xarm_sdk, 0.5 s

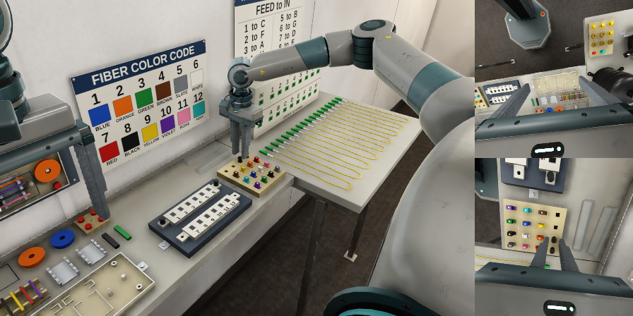R 659 -346 54, 0 0 -100, 100 2 0, 27. L 453 259 317, 0 0 -100, 0 100 0, 128. Base. Camera 98 319 627, 54 -63 -56, -76 -65 0
right.set_servo_cartesian([659.3, -345.9, 54.3, -179.9, -0.1, 91.2])
right.set_gripper_position(177)
left.set_servo_cartesian([453.4, 259.2, 316.5, -179.9, -0.1, -179.9])
left.set_gripper_position(850)
base.move(0.0, 0.0, 0.0)

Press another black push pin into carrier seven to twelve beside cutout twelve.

right.set_servo_cartesian([659.0, -345.4, 35.9, -179.8, 0.0, 91.2])
left.set_servo_cartesian([453.3, 259.3, 316.6, -179.9, 0.0, -179.9])
base.move(0.0, -0.1, 0.0)
